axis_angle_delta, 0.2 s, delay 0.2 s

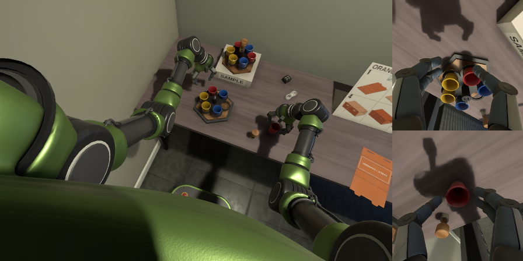R 579 -219 886, -1 -2 -100, -43 -90 3, 58, tips 0 -38 146, 12 37 147, -12 37 147. L 686 198 931, -1 2 -100, 57 -82 -2, 56, tips 0 37 146, 12 -36 147, -12 -36 146. Base. Camera 90 20 1717, 37 13 -92, 34 -94 0

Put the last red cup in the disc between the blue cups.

right position: -0.1 0.0 -1.1; rotation: 0.24 -0.66 0.71 0.5; gripper: 4.3; thumb: 0.0 0.8 0.0; index: 0.0 -0.9 0.0; middle: 0.0 -0.8 0.0
left position: 0.0 0.0 0.0; gripper: 5.7; thumb: 0.0 0.1 0.0; index: 0.0 0.0 0.0; middle: 0.0 0.0 0.0
base: 0.0 0.0 0.0
